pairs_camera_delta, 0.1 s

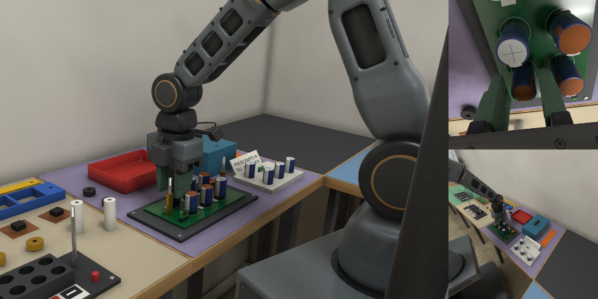R -98 72 788, -7 95 32, 80 25 -55, 34. Base. Camera 378, 7 -95 -32

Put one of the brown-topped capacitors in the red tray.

position x=+0 y=+0 z=+0 grip=-34
